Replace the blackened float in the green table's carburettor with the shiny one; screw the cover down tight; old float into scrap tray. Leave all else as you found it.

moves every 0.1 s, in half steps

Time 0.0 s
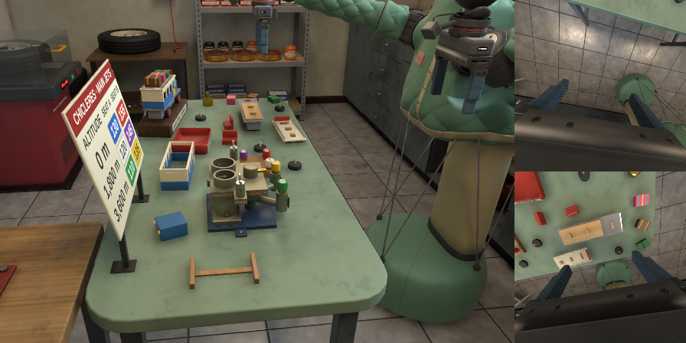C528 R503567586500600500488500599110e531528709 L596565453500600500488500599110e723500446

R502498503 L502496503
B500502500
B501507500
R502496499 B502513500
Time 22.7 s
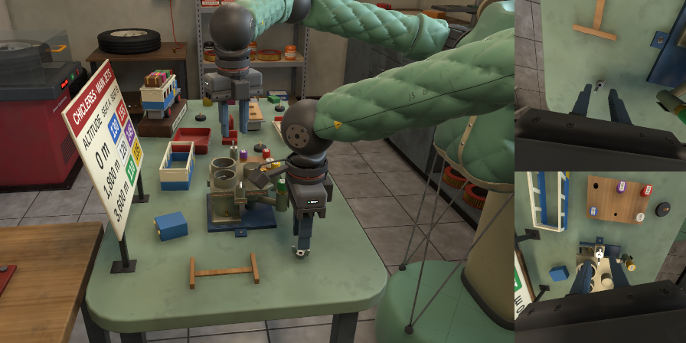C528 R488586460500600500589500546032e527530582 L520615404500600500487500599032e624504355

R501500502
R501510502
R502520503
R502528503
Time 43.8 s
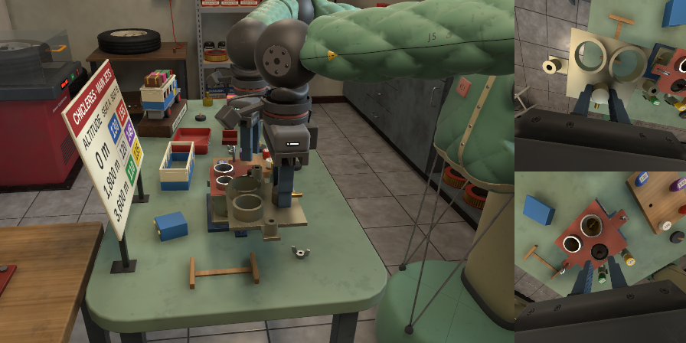C528 R497591442500600501534499594028e527536566 L510584389500600500487500599030e630507352

R503520500
hold
hold
hold
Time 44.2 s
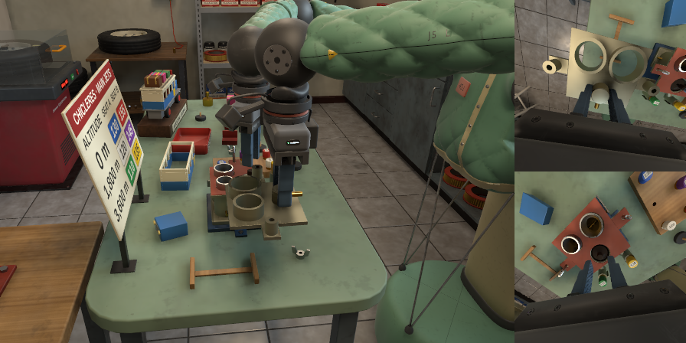C528 R497593442500600500534500594028e527538565 L510583389500600500487500599030e630507352

R501514502
R501532504
R501538504
R501532504
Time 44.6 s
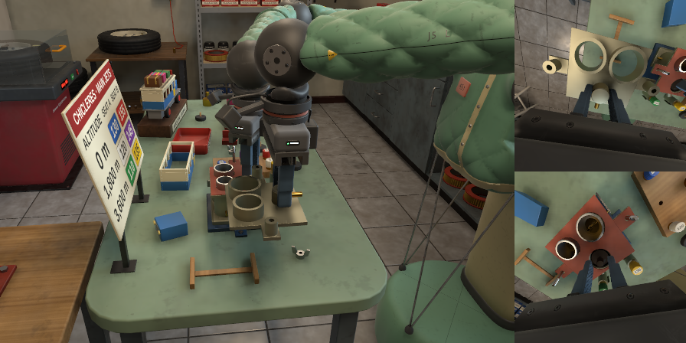C528 R497600442500600500534500594028e526541566 L510583390500600500487500599030e630507352

R502516503
hold
hold
R501496502500500500472
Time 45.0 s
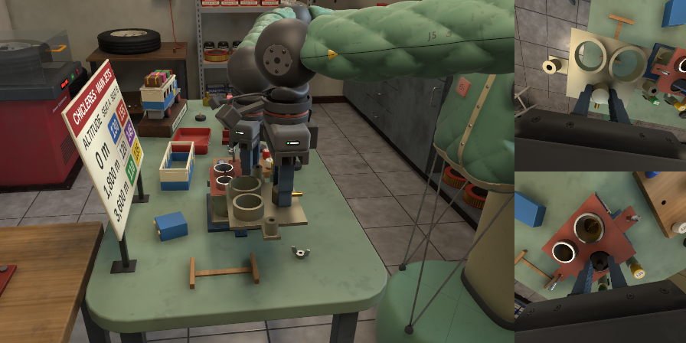C528 R497602442500600500534500594028e526542566 L510583389500600500487500599030e630507352

hold
hold
hold
hold
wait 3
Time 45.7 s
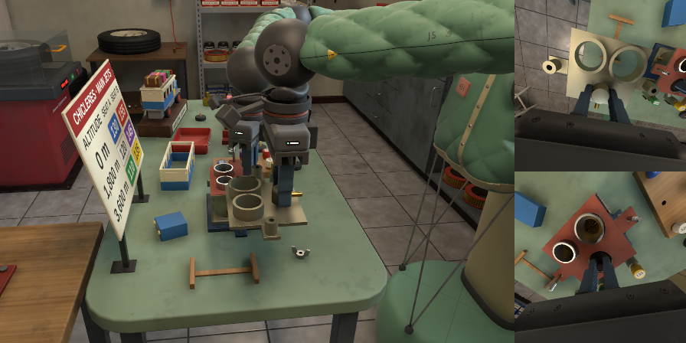C528 R497602442500600500534500594012e526542566 L510583390500600500487500599030e630507352

R504484502e503498483
R504468502
R501452502
R501440504500498500500
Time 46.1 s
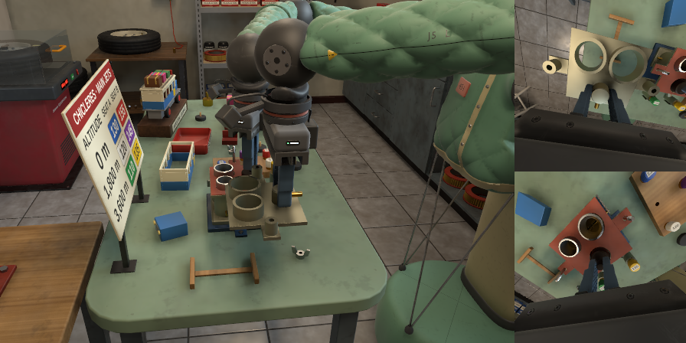C528 R497595442500600500533499594012e527538566 L510583390500600500487500599030e630507352

R499424508500494500500
R492416520498494501500
R480436548497494500500
R467470578499492498500
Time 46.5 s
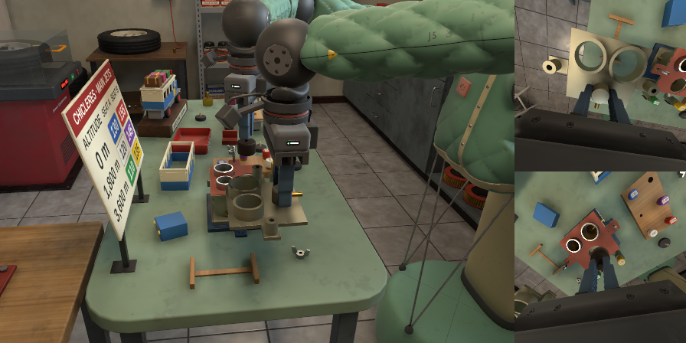C528 R495582447500600500530500596012e527532570 L510583389500600500487500599030e630507352

R456494593500492500500
R452506595500494500500
R457512592500494500500e493516556
R457514592500494500500
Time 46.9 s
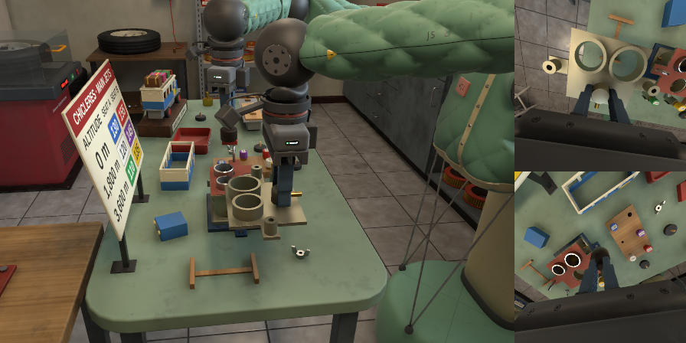C528 R483583469500600499524501597012e526533587 L510583390500600500487500599030e630507352

R457512592500494500500
R456514593502494499500
R455512596503494500500
R455512596501494502500
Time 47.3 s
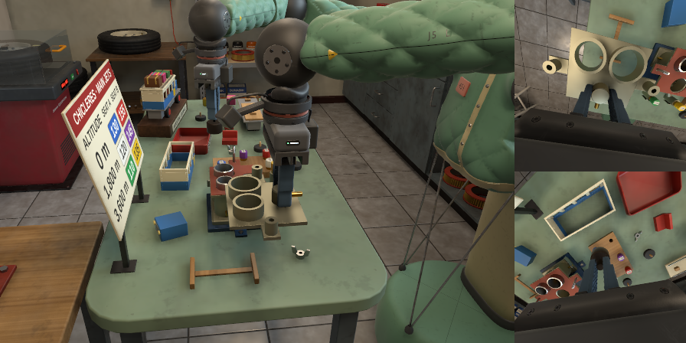C528 R474586486501600500520500598012e526537602 L510583390500600500487500599030e630507351

R455512596
R457512592500494500500
R457512592500494500500e506516543
R457512592500494500500
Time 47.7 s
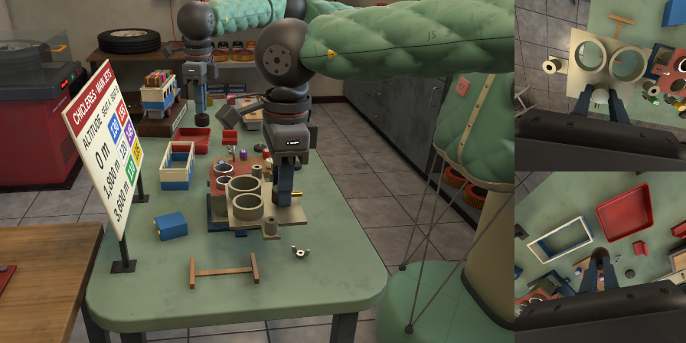C528 R463590508500600500515500599012e528539616 L510583390500600500487500599030e630507351

R454512594500494500500
R458518589500494500500
R466536573500494500500
R478554552501494502500
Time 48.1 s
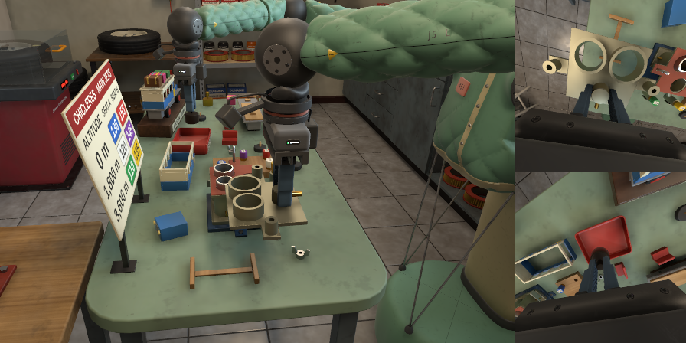C528 R454597525501600500511500599012e530544627 L510583390500600500487500599030e630507351

R490550527501496502500
R497536510
R501516502500498500500
hold
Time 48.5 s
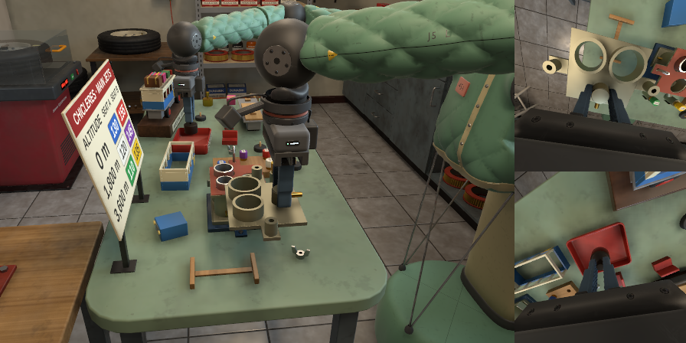C528 R453604527500600500509500600012e530548629 L510584389500600500487500599030e630507351

hold
hold
R503512500
R503526500
R501534502
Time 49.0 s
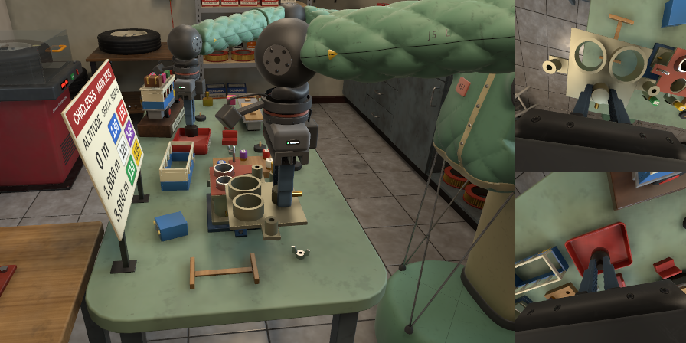C528 R453606527500600500509500600012e530549629 L510583390500600500487500599030e630507351

R502534503e495522489
R502526503498500501500e494516487 Le481506504
R502516503498500501518
hold
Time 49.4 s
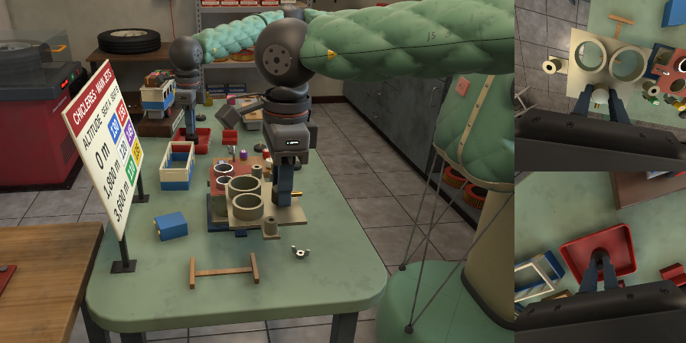C528 R453613527500600500509500600012e530552629 L510583390500600500487500599030e630508351

hold
R501498502
hold
hold
hold
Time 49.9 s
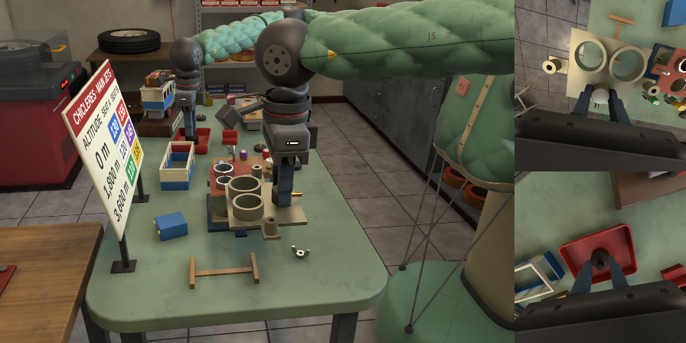C528 R453614527500600500509500600030e530552629 L510583390500600500487500599030e630508351

R503478500
R502454503
R503428510
R502418523
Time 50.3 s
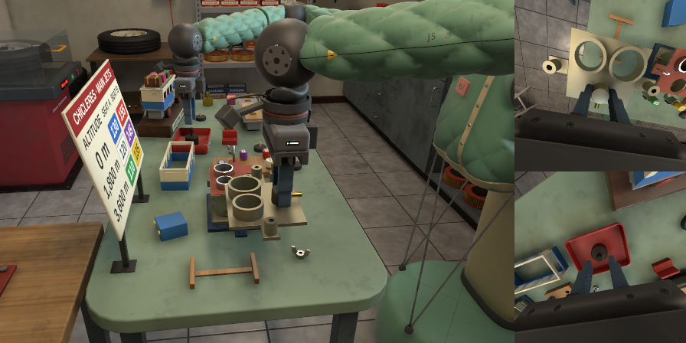C528 R453603529500600500509500600030e530548630 L510583390500600500487500599030e630508351

R504436554
R504462585
R505486607e523504560
R505498607502500499500e527504559
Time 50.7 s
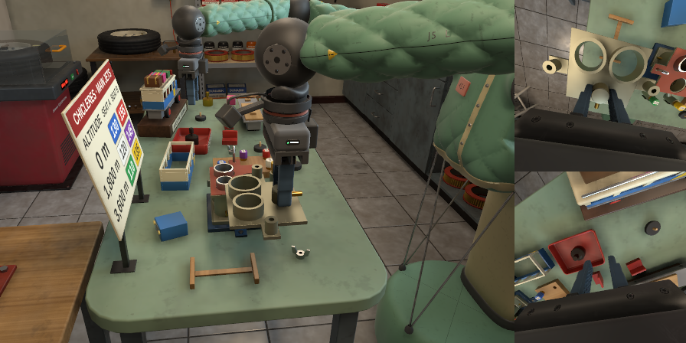C528 R454596547500600500509500600030e535545642 L510583390500600500487500599030e630507351

R503502608e528506556
R505502604
R505500604
R504502610
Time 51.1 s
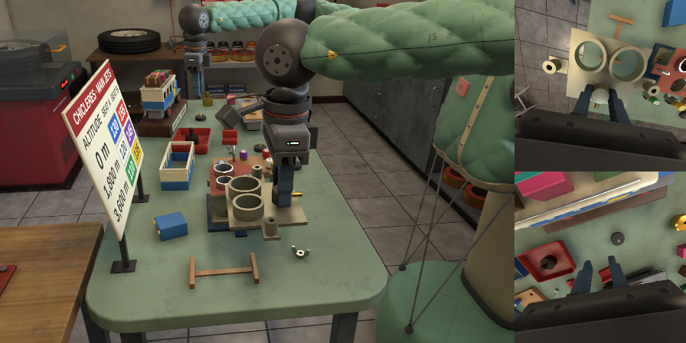C528 R454597569500600500509500600030e543546657 L510583389500600500487500599030e630508351

R505502607
R505502607
R505502607e532508546
R505502604e533508543
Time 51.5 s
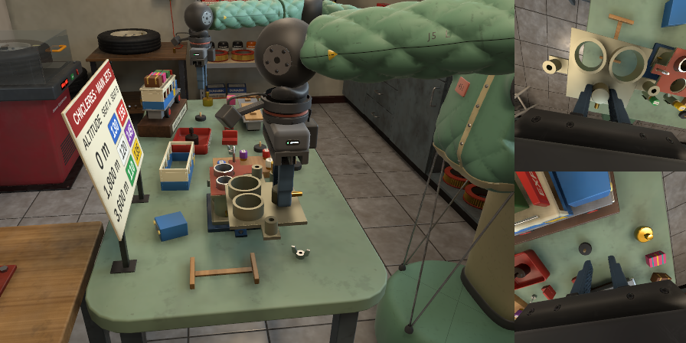C528 R455598592500600500509500600030e552548671 L510583390500600500487500599030e630508351

R504500605e529512538
R505504607e532516538
R505508600e528512532
R504514588e523514525
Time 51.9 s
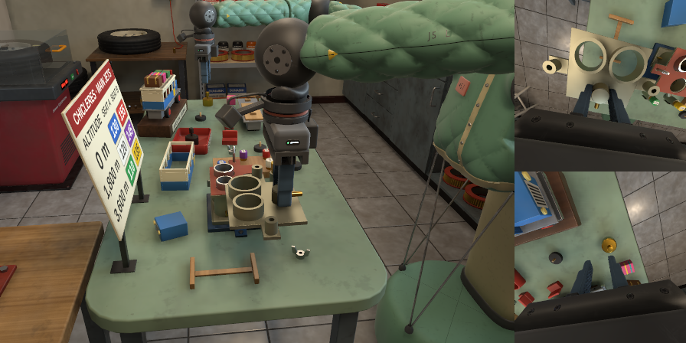C528 R455600614500600500509500600030e561550681 L510583390500600500487500599030e630508351

R503522552e506514508
R502528523
R502518503
hold
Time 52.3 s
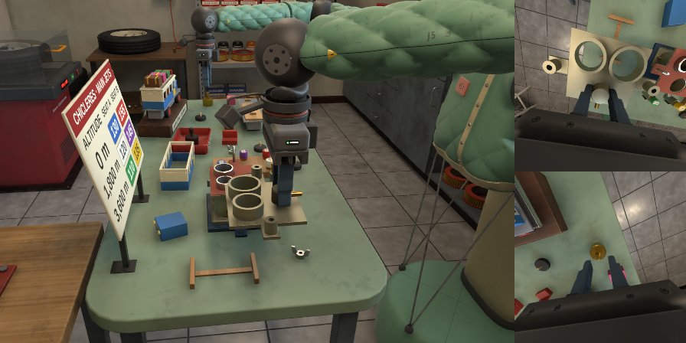C528 R455605619500600500509500600030e564552684 L510583390500600500487500599030e630508351

hold
hold
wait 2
R500498500
hold
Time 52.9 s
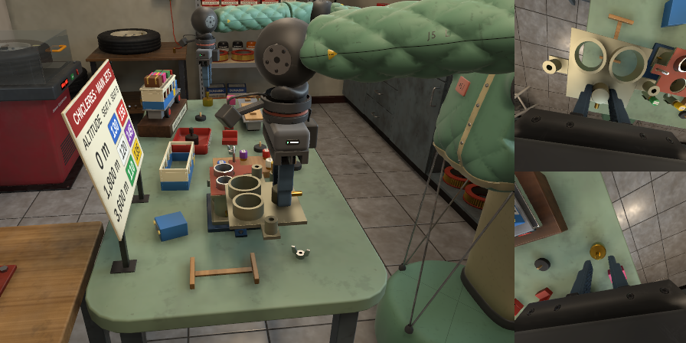C528 R455605619500600500509500600030e564552684 L510583390500600500487500599030e630508351

R502498499
hold
hold
R502508499
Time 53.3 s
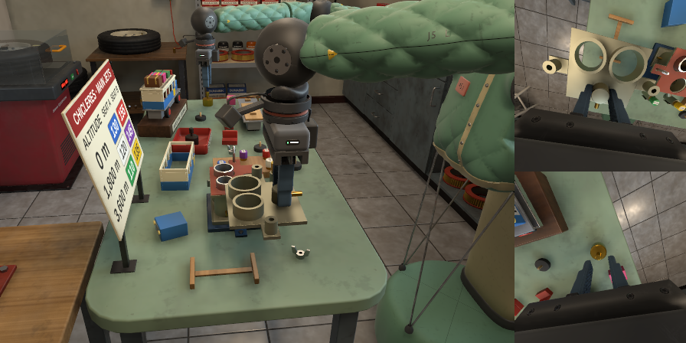C528 R455605619500600500509500600030e564552684 L510583390500600500487500599030e630508351

R502520499
R502528499
R502530496
R502526496
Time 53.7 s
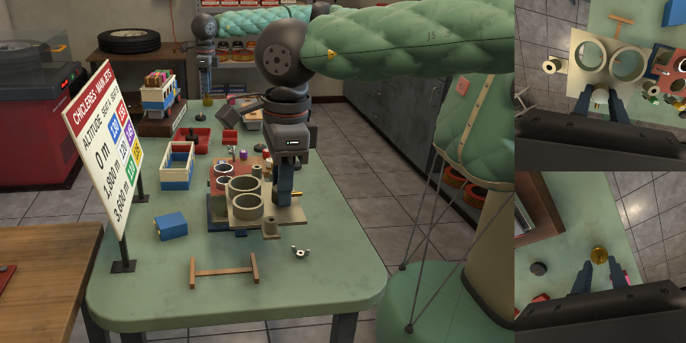C528 R455611618500600500509500600030e563554684 L510583390500600500487500599030e630508351

R503520498
R503510500
hold
hold
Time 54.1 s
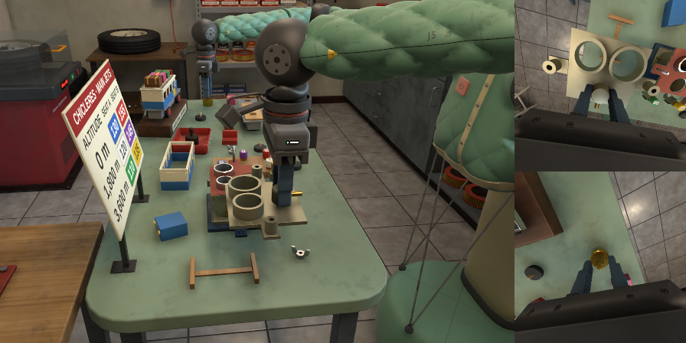C528 R455614618500600500509500600030e563555684 L510583390500600500487500599030e630508351

R503496500500500500470
hold
hold
R500498500
hold
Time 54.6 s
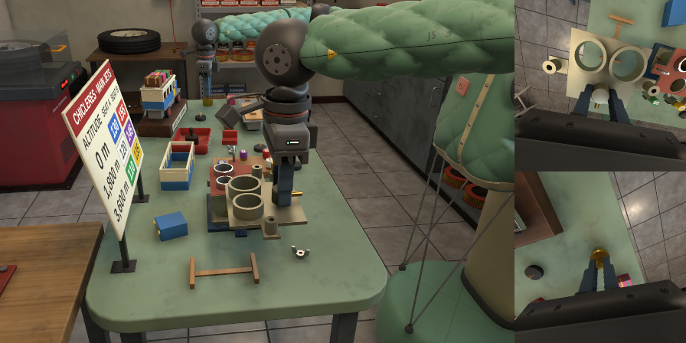C528 R455614618500600500509499600012e563555684 L510583390500600500487500599030e630508351

hold
hold
hold
R503476500498500501500
R503454500498502501500
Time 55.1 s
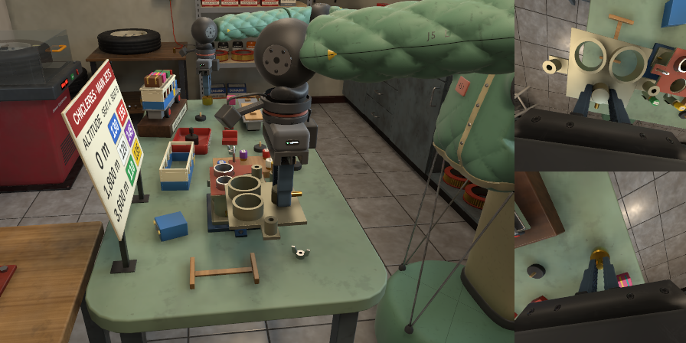C528 R455611618500600500509500600012e563555684 L510583390500600500487500599030e630508351

R502424496
R505410487500504500500e483468480
R511418457e479466473
R519436427500504500500
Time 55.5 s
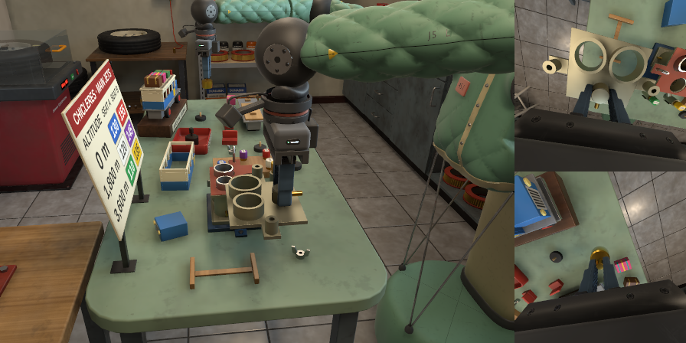C528 R456596613500600500511500599012e563548683 L510583390500600500487500599030e630508351

R523462405500504500500
R525480397500504500500
R526488395500504500500e459492453
R528488394498504501500e461486452
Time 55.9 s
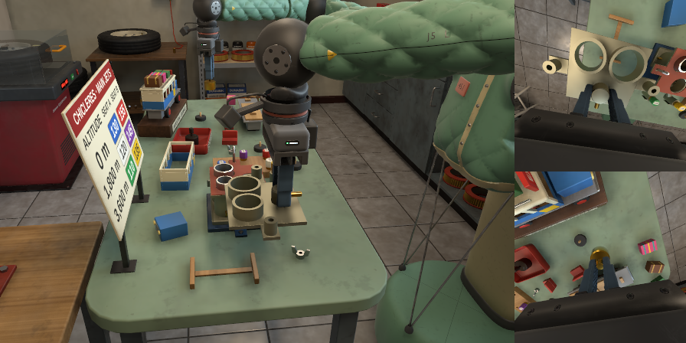C528 R461591589500600500515500599012e557545675 L510583390500600500487500599030e630508351

R529486396498504501500
R528488394499504498500
R526490395
R525490397500504500500
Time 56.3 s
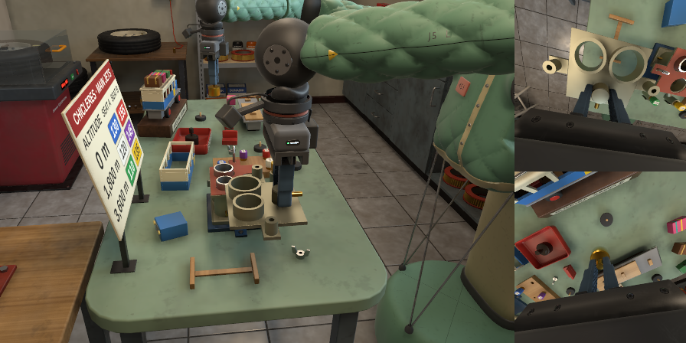C528 R467589566500600500517500598012e549543665 L510583390500600500487500599030e630508351

R526490398e458490434
R527488397498504501500
R529488396
R527488397500504500500
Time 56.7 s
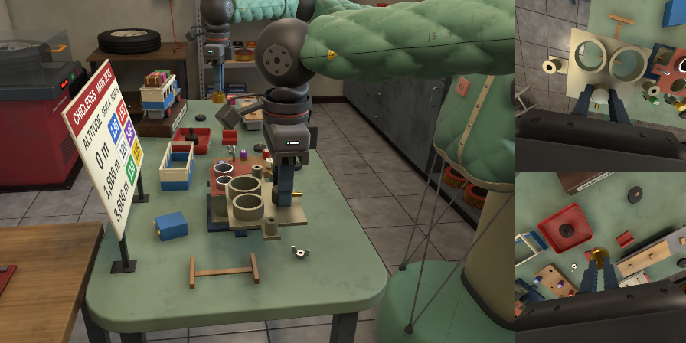C528 R473587543499600500520500598012e542540652 L510583390500600500487500599030e630508351

R526490398e459492419
R525488397499504498500e462490416
R526488398497504500500e465494417
R527488397498504501500e466494411
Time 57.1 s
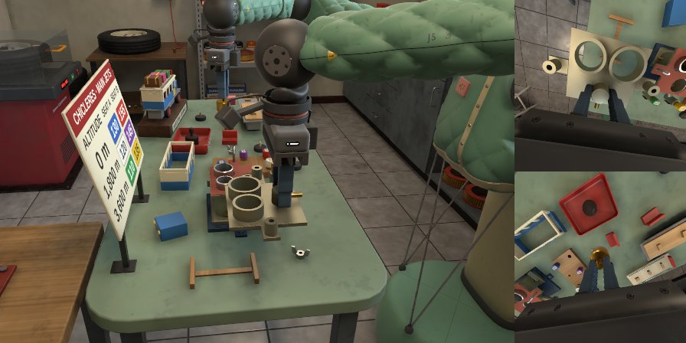C528 R478585520500600500523500597012e535537637 L510584389500600500487500599030e630508351

R526486395
R526488398500502500500
R527490397500504500500
R527488397498504501500
